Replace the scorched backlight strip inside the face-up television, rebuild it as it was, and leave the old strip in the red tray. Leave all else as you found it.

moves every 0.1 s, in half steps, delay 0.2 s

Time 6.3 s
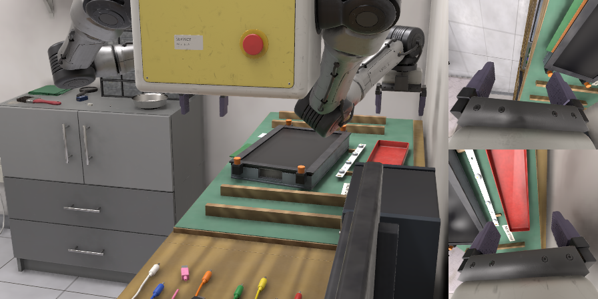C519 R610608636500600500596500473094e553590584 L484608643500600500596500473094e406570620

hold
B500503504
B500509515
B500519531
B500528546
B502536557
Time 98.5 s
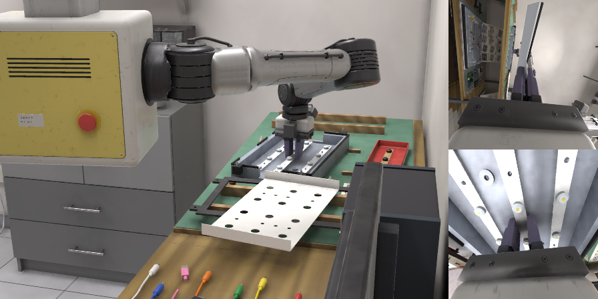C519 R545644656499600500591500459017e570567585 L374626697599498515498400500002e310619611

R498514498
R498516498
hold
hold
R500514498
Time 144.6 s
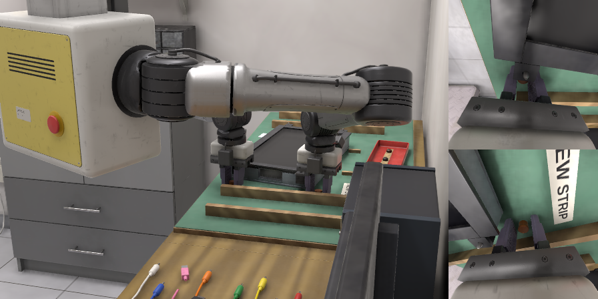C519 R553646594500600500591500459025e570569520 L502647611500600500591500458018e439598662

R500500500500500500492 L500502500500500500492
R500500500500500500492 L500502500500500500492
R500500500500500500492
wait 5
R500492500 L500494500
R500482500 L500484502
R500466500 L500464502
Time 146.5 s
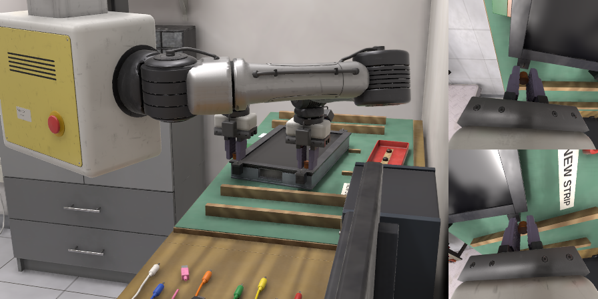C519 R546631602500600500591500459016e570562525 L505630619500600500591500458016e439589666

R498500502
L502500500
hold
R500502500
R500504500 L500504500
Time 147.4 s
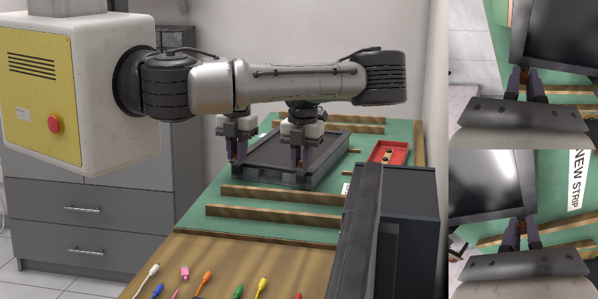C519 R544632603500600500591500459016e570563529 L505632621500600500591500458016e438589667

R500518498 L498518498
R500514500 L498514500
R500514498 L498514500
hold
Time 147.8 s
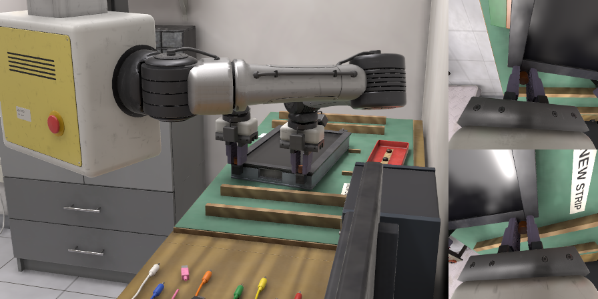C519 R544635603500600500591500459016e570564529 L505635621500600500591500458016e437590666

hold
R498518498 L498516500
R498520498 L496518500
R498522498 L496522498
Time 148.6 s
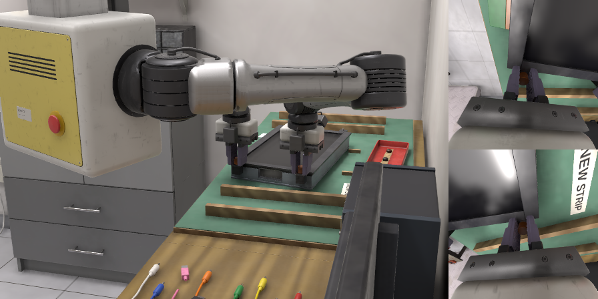C519 R544635603500600500591500459016e570565529 L505635621501600500591499458016e437591666

R498520496 L496518498
R498516496 L496516498
R498510498 L498510498
R500504498 L498504500
R500502500 L500502500
R500500500500502500518 L500500500500498502518
R500498500
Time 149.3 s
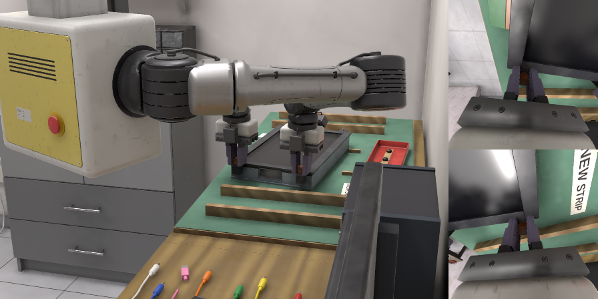C519 R544635603500600500591500459016e570565529 L505635621500600500591500458016e437591666

L500498500500500500500
hold
L500500500
hold
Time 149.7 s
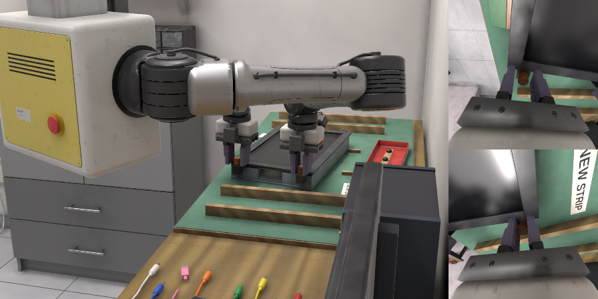C519 R544635603500600500591500458022e570565529 L505635621500600500591500459034e438591666

hold
hold
R500492500 L500490500
R500480500e502482498 L500478500
R502462500 L500464500e504476506
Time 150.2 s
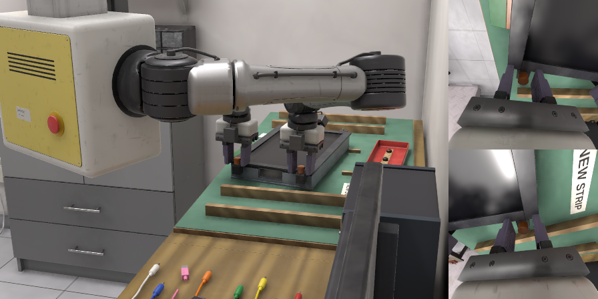C519 R544635603500600500591500458034e570565529 L505635621500600500591500459034e437591666

R500452500 L500454500
R500458500 L502458500
R500474500 L500474500
R500488500 L500486498
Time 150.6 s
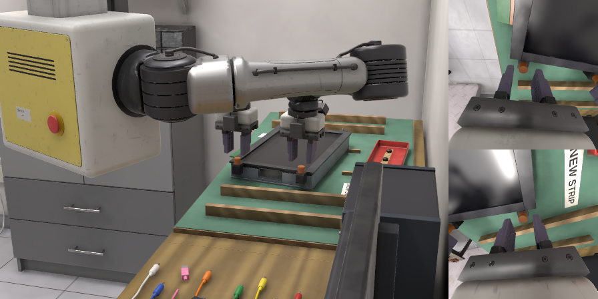C519 R544626603500600500591500458034e570560528 L505626621500600500591500459034e438586667

R498496500
hold
hold
hold
B500499506
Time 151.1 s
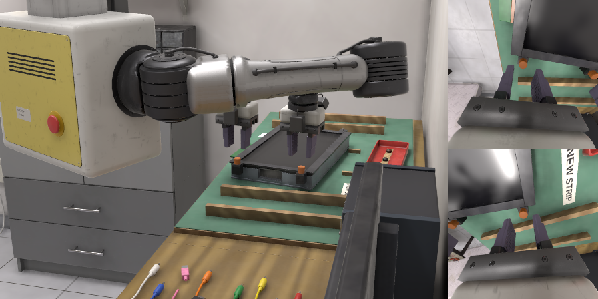C519 R544624603500600500591500458034e570558528 L506624621500600500591500459034e439585667

B501498515
B502496526
B503494537
B504492547
B504490555
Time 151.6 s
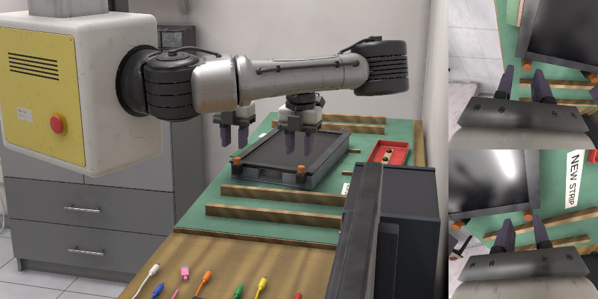C519 R543624608500600500592500462034e571558533 L503624624500600500593500462034e435585668

B503489562
B503488569
B504487574
L498500502 B504485578
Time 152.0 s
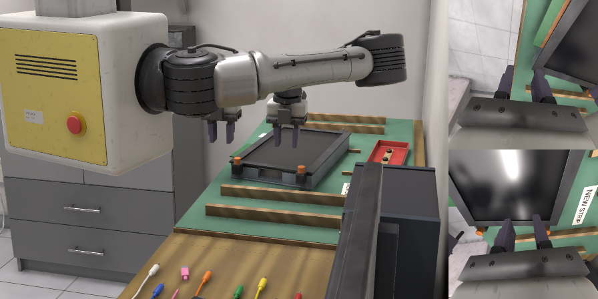C519 R535624624500600500597500477034e575558555 L494624634500600500597500478034e419585666

L500500502 B502484580
B501484581
B500485579
B499486575
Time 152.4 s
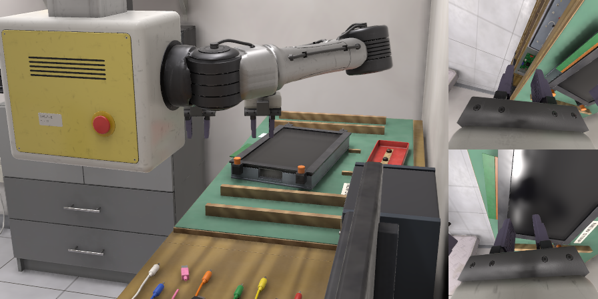C519 R520624644500600500600500500034e575558586 L478624644500600500600500501034e398585658

B499487572
B498488567
B498489560
B498491552
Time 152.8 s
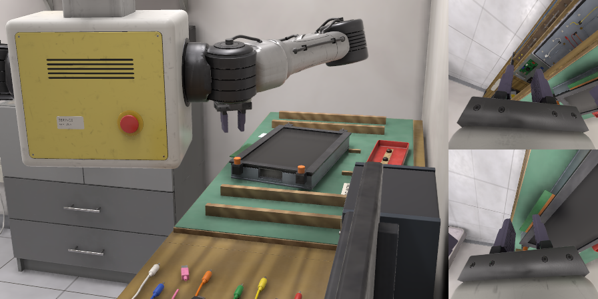C519 R501624659500600500597500523034e567558615 L459624649500600500597500523034e378585645

B497493542
B498494533
B499496523
B499498511
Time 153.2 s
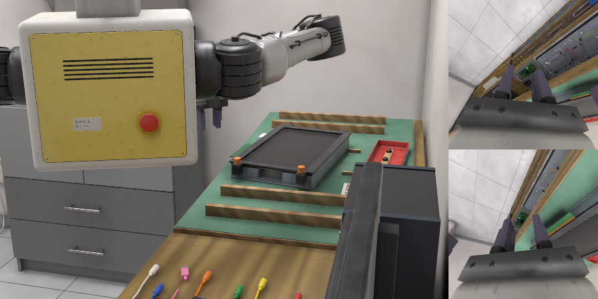C519 R485624665500600500593500538034e558558632 L446624649500600500592500539034e366585632

hold
hold
hold
hold
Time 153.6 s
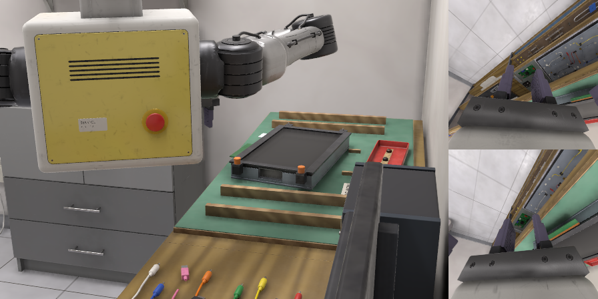C519 R481624666500600500591500542034e555558637 L442624648500600500590500543034e364585628

hold
hold
R502500502
R514500507500504500500
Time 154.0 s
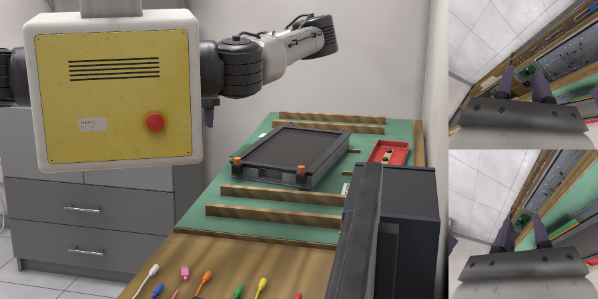C519 R481624666500600500591500542034e555558637 L442624648500600500591500542034e364585628

R529498515500510500500
R555498528500516500500
R578498539500522500500
R590502544500528500500
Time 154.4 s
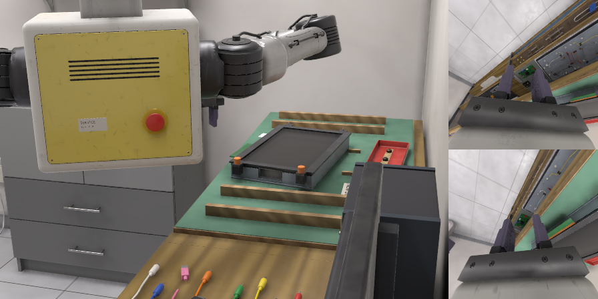C519 R485624668500600500593500537034e557559636 L442624648500600500591500542034e364585628

R594504548500530500500e539498468
R594506548500528500500
R594508548500528500500
R594510548500528498500
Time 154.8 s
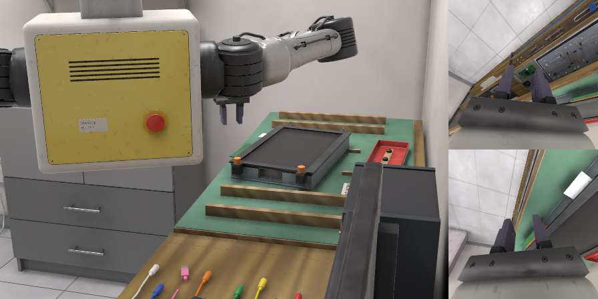C519 R505624678500600500598500518034e566559629 L442624648500600500591500542034e364585628

R594512548500530498500
R592512548500530500500e511502487
R594514548502528500500
R594512550502528498500
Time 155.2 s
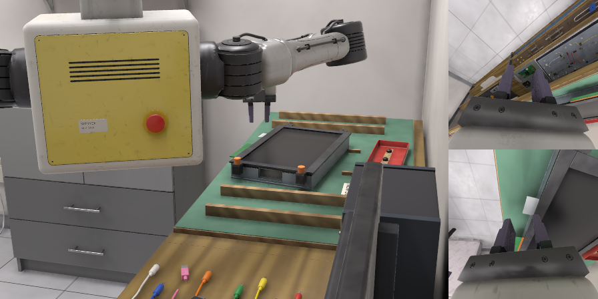C519 R525627689500600499600500496034e571561625 L442624648500600500591500542034e364585628

R594512548500528500500
R592512548500528500500
R588518546502528498500
R576532541502524498500
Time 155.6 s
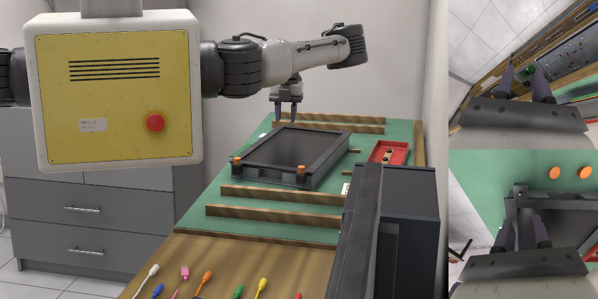C519 R545629699499600499597501475034e571563624 L442624648500600500591500542034e364585628

R559544531500518500500e471522523
R537544520500512500500
R516534511
R504520504
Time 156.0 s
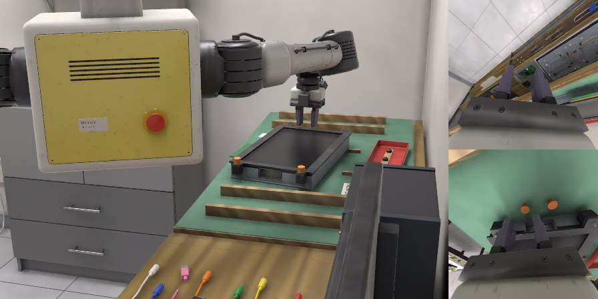C519 R561636707499600499592500460034e566568628 L443624648500600500591500542034e364585628

hold
hold
hold
R500506500
R500514500500502500500
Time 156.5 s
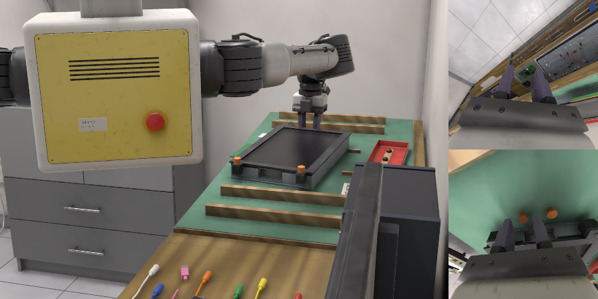C519 R562640708500600500591500459034e564570630 L442624648500600500591500542034e364585628

R500524500
R500530500500500500473
R500528500
R498518500
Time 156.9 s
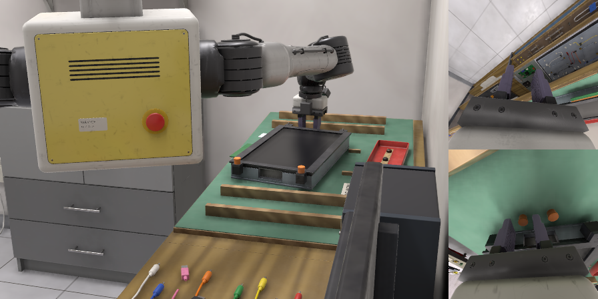C519 R562642708500600500591500458034e563572630 L442624648500600500591500542034e364585628

hold
R500502500
hold
R500500500500500500482
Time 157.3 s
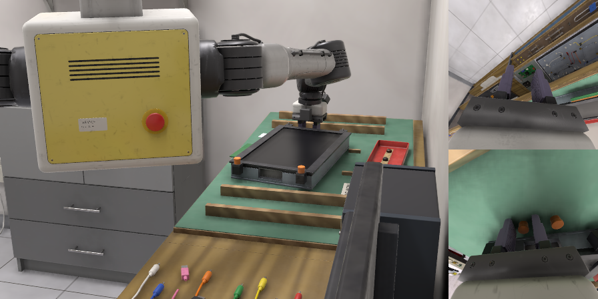C519 R562647708500600500591500458027e562574631 L442624648500600500591500542034e364585628

hold
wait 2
R500492500
R498480500
R496460500
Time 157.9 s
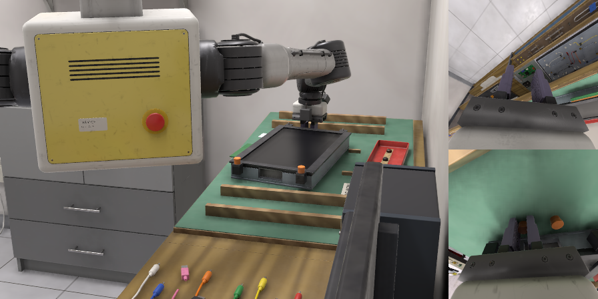C519 R562647708500600500591500458016e562574631 L442624648500600500591500542034e364585628

R488442501
R474438503
R458446504e502468500
R444464504e492476510
